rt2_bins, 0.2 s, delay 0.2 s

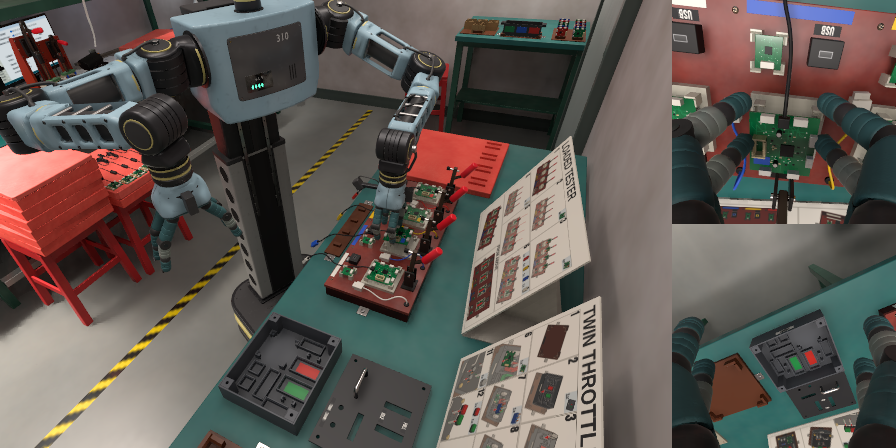R 418 -360 257, 0 0 -100, 0 100 0, 112, tips 19 -66 131, 19 66 131, -19 66 131, -19 -66 131. L 475 56 85, 1 -5 -100, -50 86 -4, 46, tips 19 32 131, 19 -31 131, -19 -32 132, -19 33 131. Base. Camera 981 -472 707, -62 46 -64, 62 78 -5

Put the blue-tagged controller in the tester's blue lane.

0 128 128 128 128 128 128 0 128 128 128 128 128 128 128 128 128 128 128 128 128 128 128 127 128 128 149 128 128 128 128 128 128 128 129 127 128 128 128 128 128 128
